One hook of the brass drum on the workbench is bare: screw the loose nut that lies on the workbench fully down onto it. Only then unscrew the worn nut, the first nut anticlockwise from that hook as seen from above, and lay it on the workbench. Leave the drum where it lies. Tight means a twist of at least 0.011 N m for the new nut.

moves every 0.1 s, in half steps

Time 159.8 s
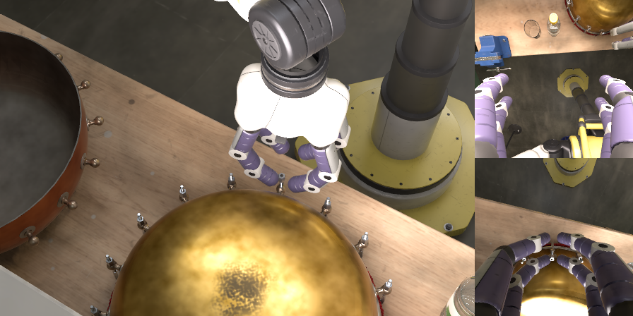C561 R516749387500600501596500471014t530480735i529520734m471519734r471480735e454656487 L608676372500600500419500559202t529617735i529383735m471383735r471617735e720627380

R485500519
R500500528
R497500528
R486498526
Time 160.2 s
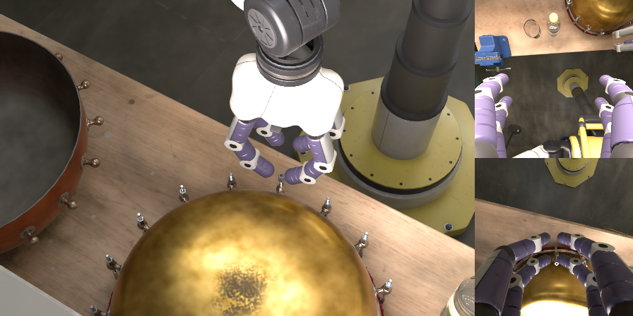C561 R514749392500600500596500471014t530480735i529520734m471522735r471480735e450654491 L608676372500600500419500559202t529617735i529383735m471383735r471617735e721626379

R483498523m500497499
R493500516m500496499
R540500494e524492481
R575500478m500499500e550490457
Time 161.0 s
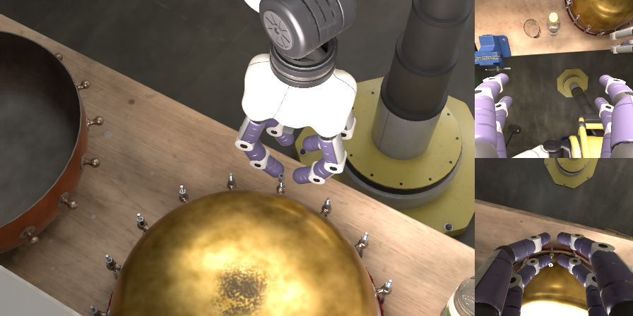C561 R518748391500600501596501471014t530480735i529520734m471519734r471480735e454654488 L608676373500600500419500559202t529617735i529383735m471383735r471617735e721627379

R481500476
R479500499
R486498520
R500500528
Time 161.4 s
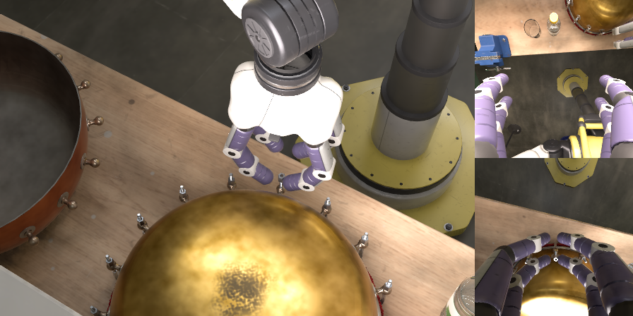C561 R514748389500600501596500471014t530480735i529520734m471521735r471480735e452655489 L608676373500600500419500558202t529617735i529383735m471383735r471617735e721627380

R497500528
R486500526
R483498523m500497499e485492521
R493498516
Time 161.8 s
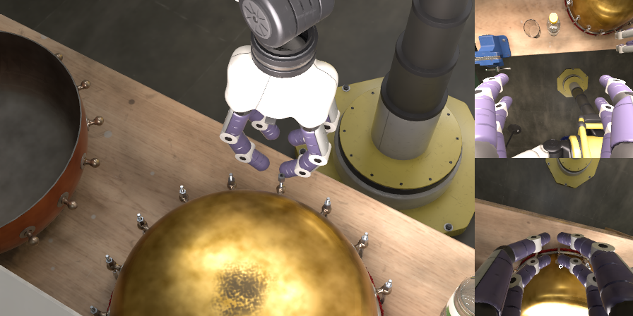C561 R513748395500600499596500471014t530480735i529520734m471521735r471480735e448654494 L608676373500600500419500558202t529617735i529383735m471383735r471617735e721627379

R540500494
R573502477m500500501e548496454
R545502474m500501500
R487498482m500501500
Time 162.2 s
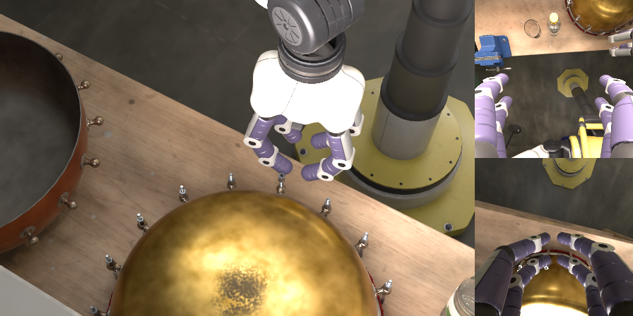C561 R522748392499600501596501471014t530480735i529520734m471520735r471480735e455653488 L609676372500600500419500558202t529617735i529383735m471383735r471617735e720626380

R464500479
R474500469
R481500476
R479500499
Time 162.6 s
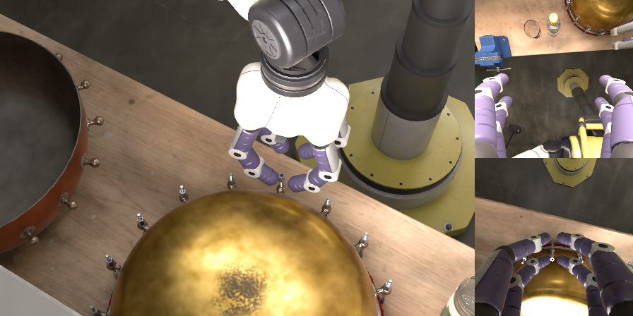C561 R516748387500600501596500471014t530480735i529520734m471520734r471480735e454655487 L608676372500600500419500559202t529617735i529383735m471383735r471617735e721626379

R486500520e486490520
R500500528
R497498528m500498500
R486500526
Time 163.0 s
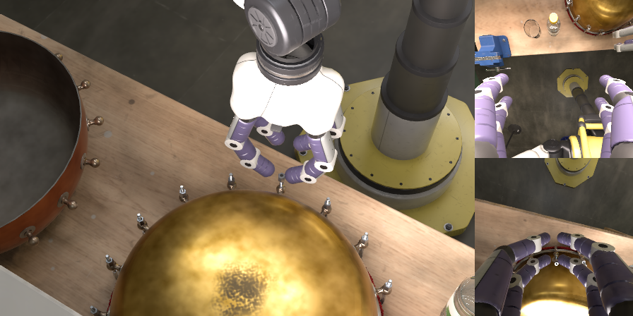C561 R515748392500600500596500471014t530480735i529520734m471522735r471480735e451654491 L608676372500600500419500559202t529617735i529383735m471383735r471617735e721627379

R482500521m500497500
R493500516m500497499
R541498495m500497499e524492481
R575500478m500500499e549490456
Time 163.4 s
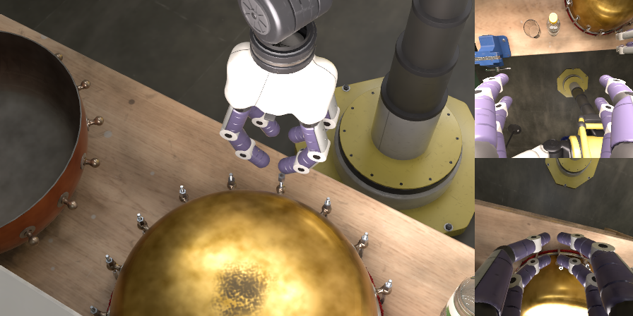C561 R515748395501600499596499471014t530480735i529520734m471519734r471480735e449653493 L608676373500600500419500559202t529617735i529383735m471383735r471617735e721627379

R542500474m500501500
R486500480
R463500478
R476500468
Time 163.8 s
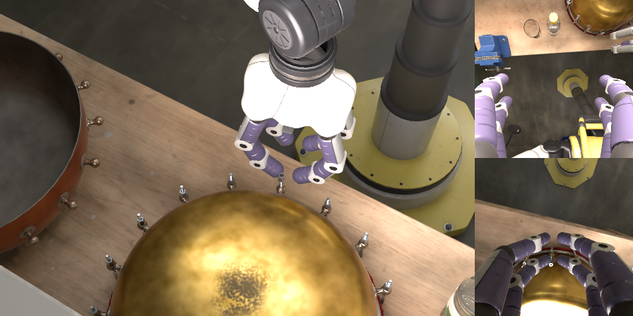C561 R517748390500600501596500471014t530480735i529520734m471519734r471480735e454654488 L608676373500600500419500559202t529617735i529383735m471383735r471617735e721627379

R483500478
R477500500e492496511
R485500521
R500500528
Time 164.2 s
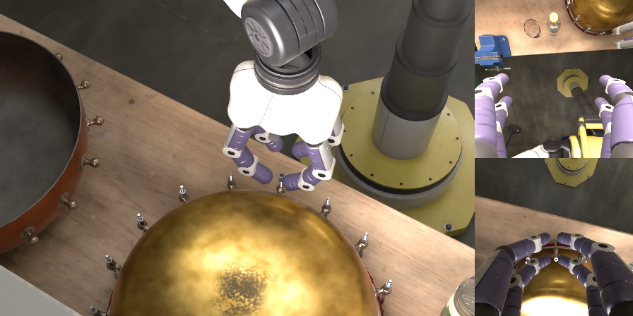C561 R514748389500600501596500471014t530480735i529520734m471522735r471480735e452655489 L608676373500600500419500558202t529617735i529383735m471383735r471617735e721627379

R497500528
R486498526m500497499
R483498523
R494500514m500497499
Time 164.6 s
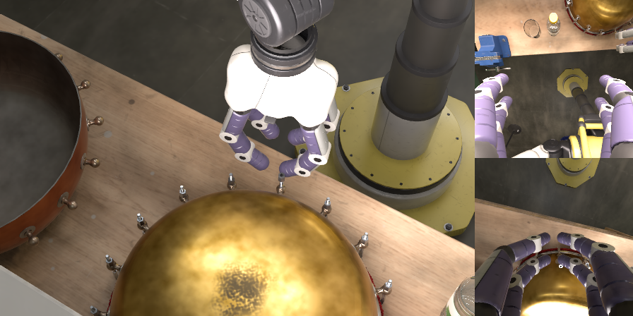C561 R512748395500600499596500471014t530480735i529520734m471521735r471480735e448654494 L608676373500600500419500559202t529617735i529383735m471383735r471617735e721627379

R540500494e524492481
R573500477e550490454
R544500475m500501500
R487500482
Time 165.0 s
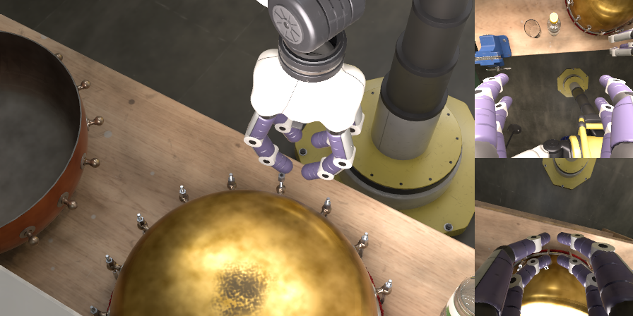C561 R522748392499600501596501471014t530480735i529520734m471519734r471480735e454653488 L609676372500600500419500558202t529617735i529383735m471383735r471617735e721626380

R463500478
R476500468
R490500482
R492500503
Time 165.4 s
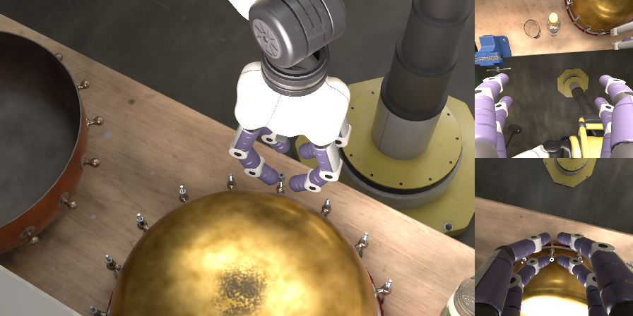C561 R517748388500600501596500471014t530480735i529520734m471520734r471479735e454655487 L608676372500600500419500559202t529617735i529383735m471383735r471617735e721626379

hold
R496500504
hold
hold
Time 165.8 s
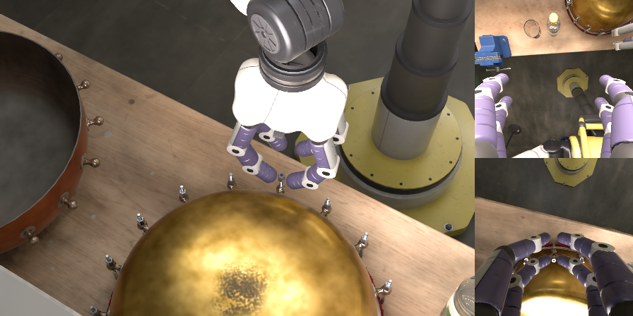C561 R516748389500600500596500471014t530480735i529520734m471520734r471480735e453655488 L608676372500600500419500559202t529617735i529383735m471383735r471617735e721627379

R490500499e501494504
R484500496
R493500507
R503500523m500498500
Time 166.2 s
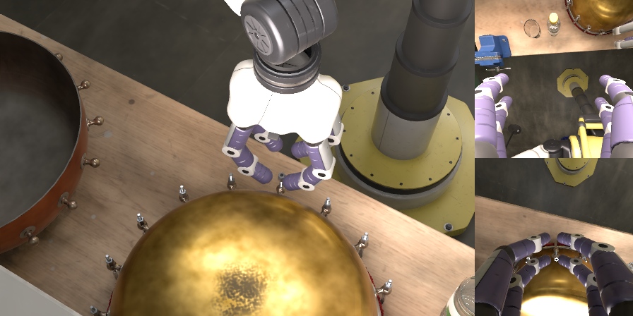C561 R514748389500600500596500471014t530480735i529520734m471522735r471480735e452655489 L608676372500600500419500558202t529617735i529383735m471383735r471617735e721627379

R499498530m500497500
R488498527
R483500523m500496499
R494500514m500496499
